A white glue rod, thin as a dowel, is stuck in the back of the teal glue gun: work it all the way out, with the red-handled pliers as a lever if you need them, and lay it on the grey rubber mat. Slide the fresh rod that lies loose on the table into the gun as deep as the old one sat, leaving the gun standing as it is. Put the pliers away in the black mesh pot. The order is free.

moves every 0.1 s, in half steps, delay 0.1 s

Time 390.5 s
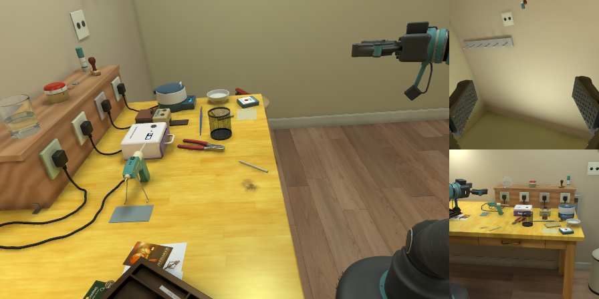C531 R567545426413507549451484415096e580561311

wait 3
R502500501497500500500
R502498501493500503500
R502496504490500503500
R502496504490500503500
R505496504488498503500
R505496504485498504500
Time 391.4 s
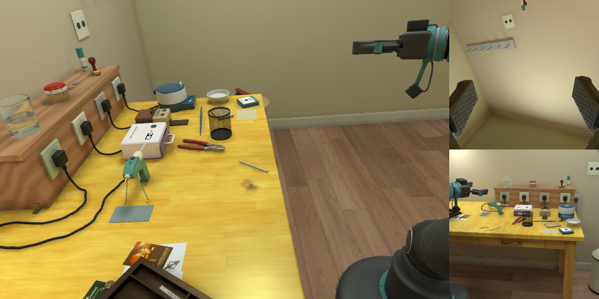C531 R567544426413509548451477416096e580560313

R505496506482500504500
R505494506482500504500
R507494507478498504500
R510494510475498504500
R512494514470498503500
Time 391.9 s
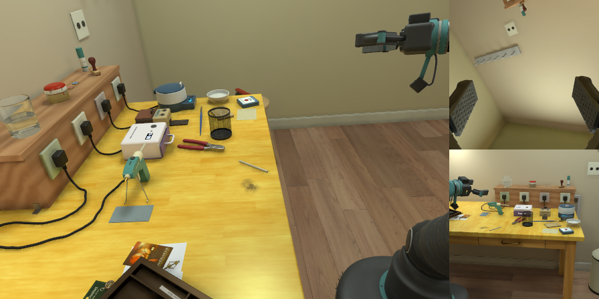C531 R569543428412514545453460421096e580556317

R514494515468498504500
R517494517466500503500
R520496517463500503500
R522496518460500503500
R523496519459502502500
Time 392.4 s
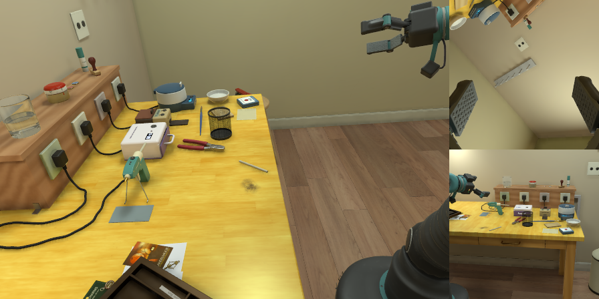C531 R573542432411524539455437437096e584550327

R528498520456504503500
R529500521453504500500
R534500522450506501500
R535500523451506499500
R524504522477498494500
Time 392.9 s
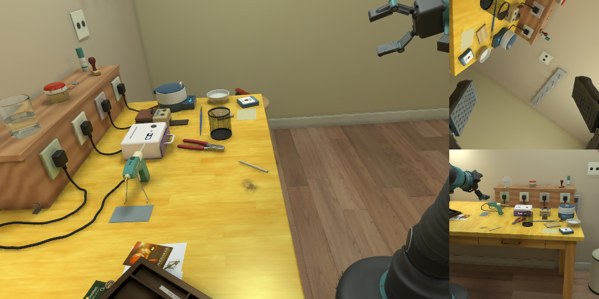C531 R581541437412538529454416471096e589544340

R501508523513482485500
R486508519537470480500
R482508522544466480500
R479510522546464481500
R476512522547462480500
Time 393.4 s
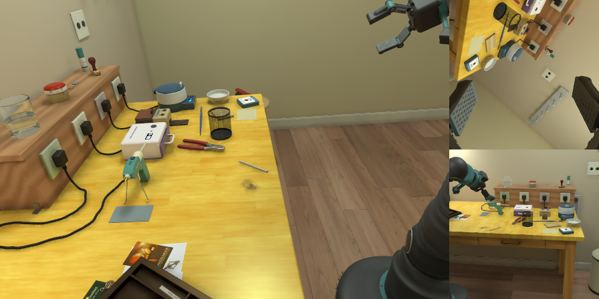C531 R580543443414546520451431447096e596542346

R476512522548462481500
R475512521550460482500
R472512524550458482500
R471512523551456485500
R468514524551454485500
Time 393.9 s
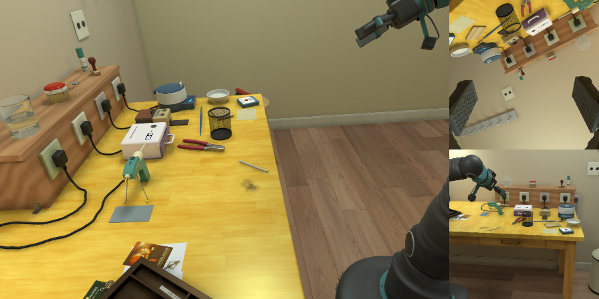C531 R573546449417555510470471409096e602540353

R465514521552452486500
R462514522552450486500
R460514521554448487500
R458516521554448487500
R456516520553446489500
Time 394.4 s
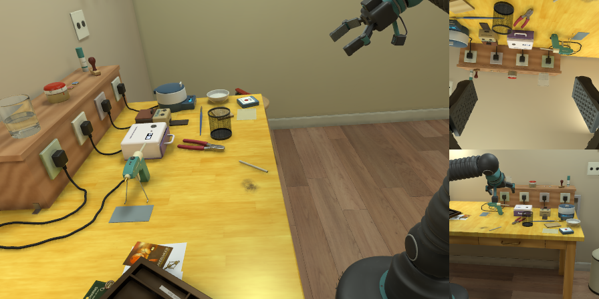C531 R563550455422563501514519403096e605539362

R454516519553444491500
R452516519553444491500
R449516515553442491500
R448518514552442493500
R446518513551440495500
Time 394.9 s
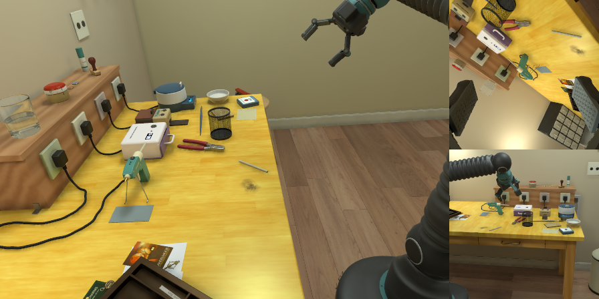C531 R551555460429570495559555441096e605538371

R443516511551440495500
R441516509551438495500
R441516507550438496500
R439518505548438498500
R439518503547438500500
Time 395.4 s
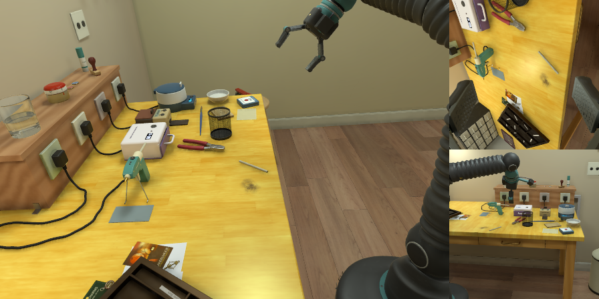C531 R535559462437577491576564509096e602539380

R438518500546436498500
R437516499546436498500
R436516496544438500500
R437516494542438500500
R437518492542438500500
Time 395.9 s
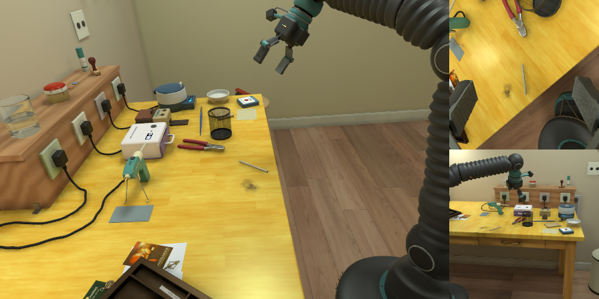C531 R519564462444582489553545572096e596540387

R437518489540438502500
R439516485539440501500
R439514485536442501500
R438514483536442501500
R440516481536442501500
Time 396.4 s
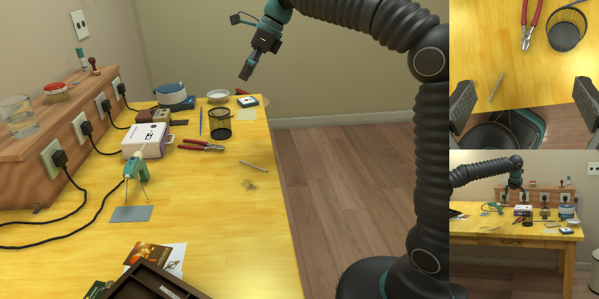C531 R502568459450586489504514599096e588542391

R442514481533444502500
R445514480530446502500
R445512477530448502500
R448514477530450502500
R450512476529452501500
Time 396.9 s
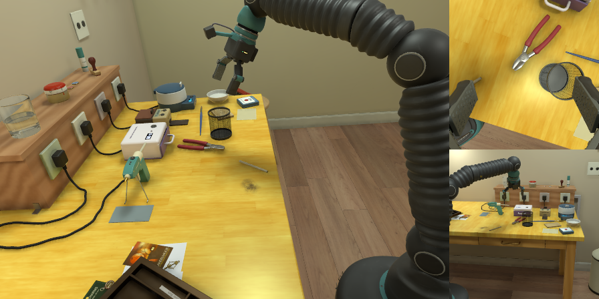C531 R487572453454588491455485588096e581544393

R453512476526454502500
R453512476523454502500
R456510476523456502500
R458510477523460502500
R462508475522462501500
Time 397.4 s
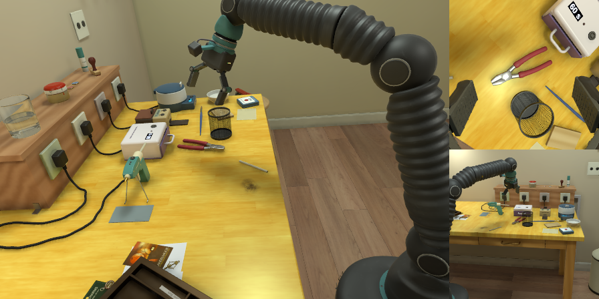C531 R475575447456590493425468557096e574546394

R465508477519466501500
R466508478516468502500
R471508479516470502500
R474506481516472502500
R476504482514476501500
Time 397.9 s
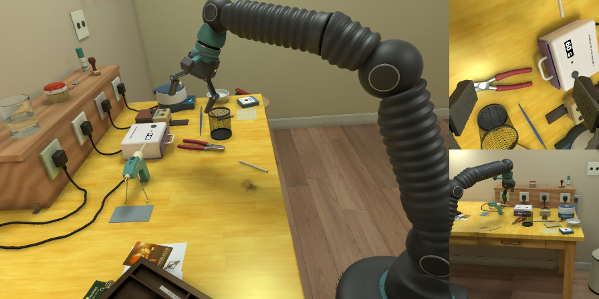C531 R466577441457590495412460526096e570547393

R479506485512478501500
R482506484510480500500
R484504488507484500500
R487502491507488500500
R491502491504490501500
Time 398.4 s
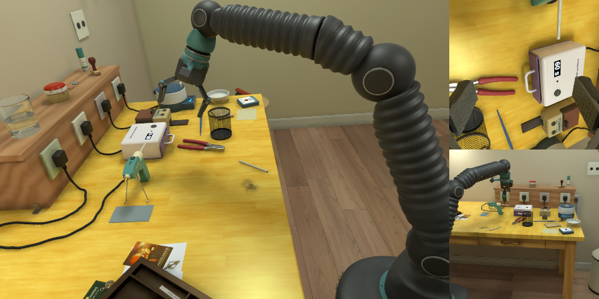C531 R461579437458591496409458506096e567548393

R493500493504492501500
R495502496
hold
hold
hold
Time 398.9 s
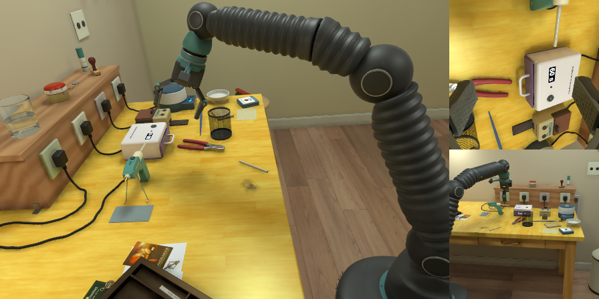C531 R460579436458591497409458500096e566549392

R484506495
R463514490
R433528484
R416534479
R425534481
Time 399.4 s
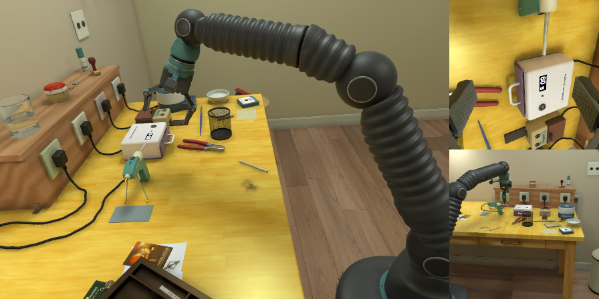C531 R447584433458591497409458501096e556554394

R449522485
R475508494
hold
hold
hold
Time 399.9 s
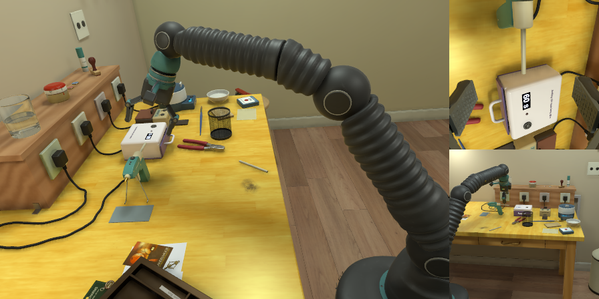C531 R440587431458591497409458501096e550558395

R500500500
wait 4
R498506496500502500460
R494514491500502500460
R487524483500500500460
R484530478500500500460
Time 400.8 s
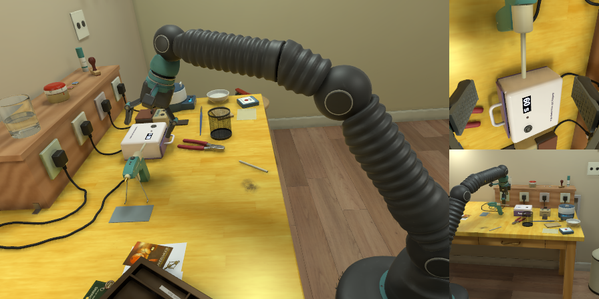C531 R439589429458591497409458501083e550557394

R482534477500500500460
R484532478500500500460
R487528483500500500470
R489522487
R493516493
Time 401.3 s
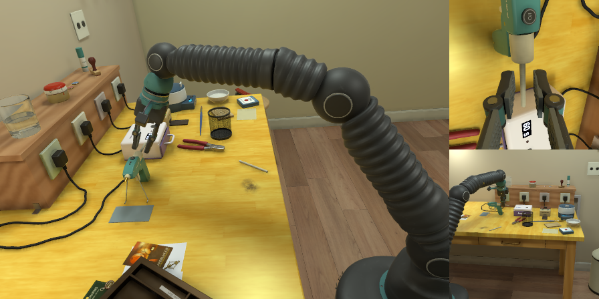C531 R435597424458591497409458501020e549558392

R495510496
hold
hold
R500500500499500502480
hold
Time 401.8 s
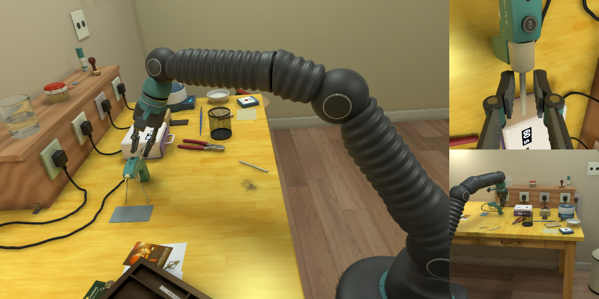C531 R434599424458590497409458501020e549558392

hold
hold
hold
hold
hold
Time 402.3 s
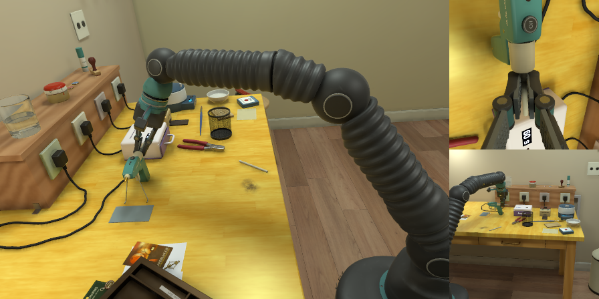C531 R434599424457590497410457501005e549558392

hold
R500498503506500499500
R501496506510500500500
R500496507510500500500
R500498510
R500502510494500501500
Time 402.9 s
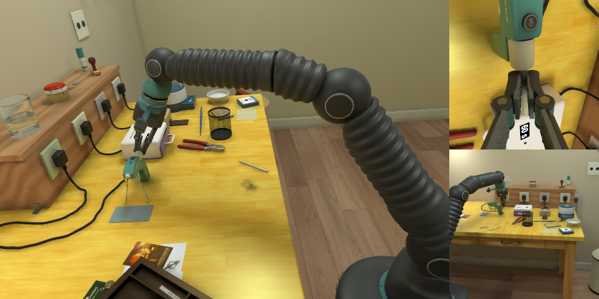C531 R434598425458591502409458499005e549558391

R500504510487500501500
R500502510
R501500508
R501496508508500499500
R500494507516500499500
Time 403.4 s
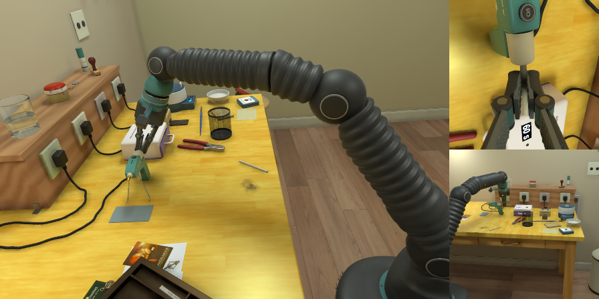C531 R434599428458591498409458500005e548559393

R500496507513500499500
R501498508504500501500
R501502508492500501500
R500504507484500501500
R500504510487500501500
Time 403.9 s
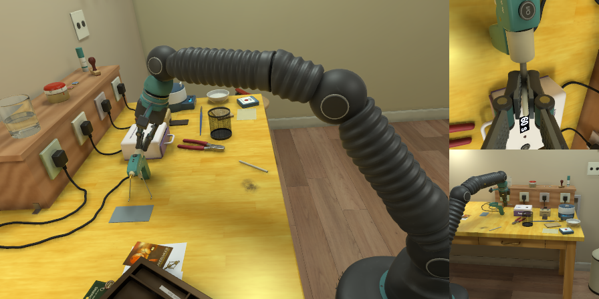C531 R434598430458591499409458500005e548559394

R500500510497500500500
R500496507507500500500
R501494506516500499500
R501496506
R501498508
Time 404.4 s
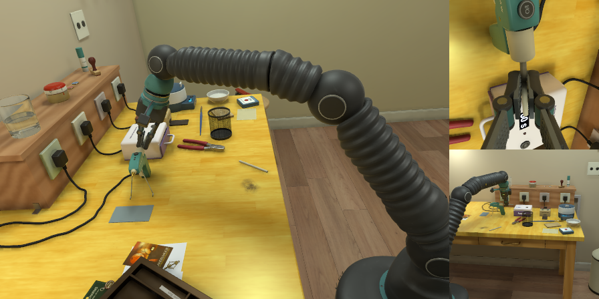C531 R434598431458591503409458498005e548559394

R500502510492500501500
R500504510486500499500
R500502510493500500500
R501498508503500500500
hold
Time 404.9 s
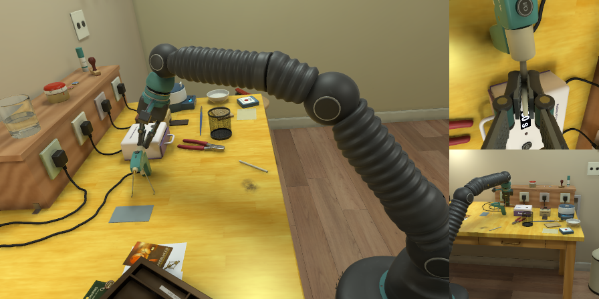C531 R435598434458591499409458500005e546561396

R500498500502500501500
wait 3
R500500500500500500510
R500500500500500500508
hold
hold
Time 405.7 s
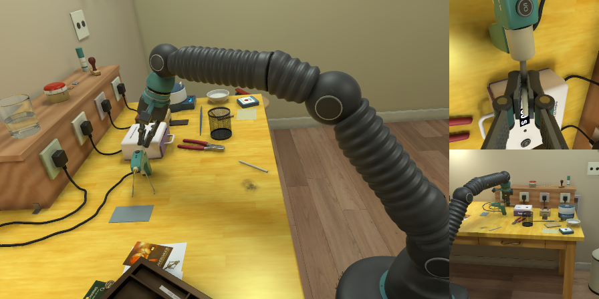C531 R434598434457591500409457499005e547560396

hold
hold
R500500497
R500500490
R501500478498500499500
R501498468497500500500
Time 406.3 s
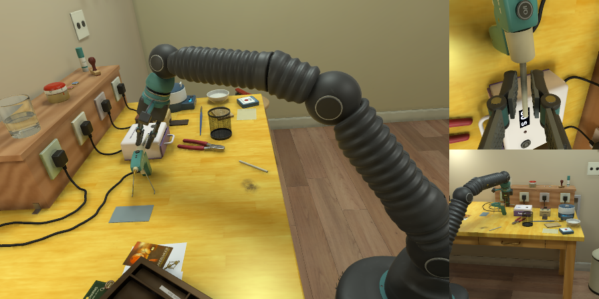C531 R434598433458591500409458500014e547560395

R501500461497500500500
R500500458497500500500
R499500464496500499500
R500500473
R500502483
